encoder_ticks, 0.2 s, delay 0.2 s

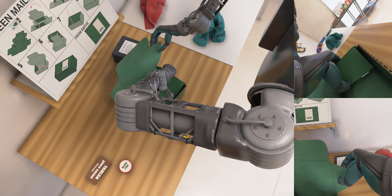R joints 65 53 -114 111 -11 -43 150, 489 -135 175, 21 57 -79, 94 -33 1, 28, tips 15 25 124, 21 68 125, 4 68 125, -13 69 122. L joints 71 9 -133 78 11 -1 42, 407 -70 49, 24 -9 -97, 17 98 -5, 50, tips 14 -15 124, 24 -80 125, 7 -80 125, -10 -40 61. Torso joints 553. Base. Camera 161 483 1138, 23 -36 -91, -88 -47 -4
2789,2650,750,3312,1919,1563,3757,28,15,25,124,21,68,125,4,68,125,-13,69,122,2851,2149,535,2941,2173,2033,2530,50,14,-15,124,24,-80,125,7,-80,125,-10,-40,61,553,0,0,2048

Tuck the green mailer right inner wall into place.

2789,2641,741,3307,1912,1556,3767,28,15,25,124,21,68,125,4,68,125,-13,69,122,2823,2127,535,2896,2173,2049,2529,37,15,-20,124,23,-79,125,7,-79,125,-10,-41,62,552,0,0,2048
